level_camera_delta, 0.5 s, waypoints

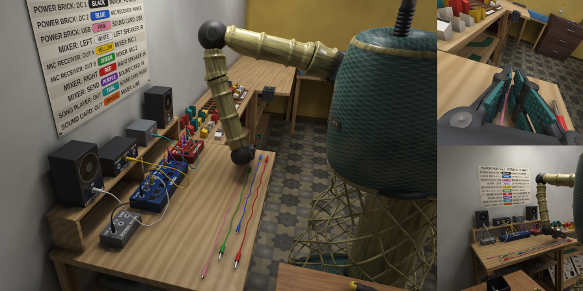R 159 732 1359, 24 37 90, 97 0 -26, 7. Base. Camera 762, 1 46 89, 100 -2 0

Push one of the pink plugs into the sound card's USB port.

R494466497500504508493 B500500500
